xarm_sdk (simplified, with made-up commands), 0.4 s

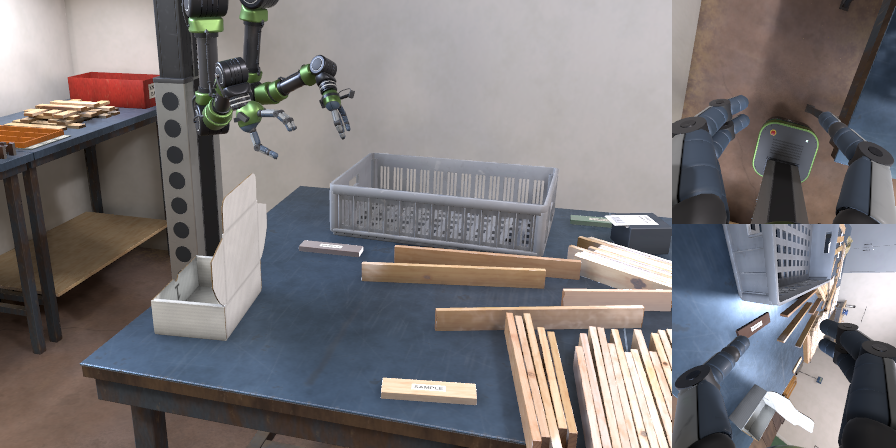R 397 -458 259, 84 -13 -53, 53 1 85, 78, tips 0 -48 146, 12 47 147, -12 47 147. L 418 119 160, 33 9 -94, 17 -98 -3, 78, tips 0 48 145, 12 -47 147, -12 -47 147. Base. Camera 1071 -2291 717, -26 90 -34, 96 27 -1
right.set_servo_cartesian([396.5, -458.5, 258.7, 121.8, 4.5, 84.3])
right.set_gripper_position(523)
right.move_thumb(0.0, -48.1, 145.8)
right.move_index(11.5, 46.5, 146.7)
right.move_middle(-11.5, 46.6, 146.7)
left.set_servo_cartesian([418.4, 118.7, 159.8, -177.9, -19.9, 9.2])
left.set_gripper_position(523)
left.move_thumb(0.0, 48.1, 145.5)
left.move_index(11.5, -46.6, 146.7)
left.move_middle(-11.5, -46.5, 146.8)
base.move(0.0, 0.0, 0.0)

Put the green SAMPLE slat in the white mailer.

right.set_servo_cartesian([396.6, -458.5, 258.6, 121.8, 4.4, 84.3])
right.set_gripper_position(525)
right.move_thumb(0.0, -48.3, 145.8)
right.move_index(11.5, 46.9, 146.7)
right.move_middle(-11.5, 46.7, 146.7)
left.set_servo_cartesian([418.4, 118.5, 159.8, -177.8, -19.9, 9.2])
left.set_gripper_position(527)
left.move_thumb(0.0, 48.5, 145.7)
left.move_index(11.5, -47.0, 146.7)
left.move_middle(-11.5, -47.4, 146.7)
base.move(-1.8, 60.1, 0.4)
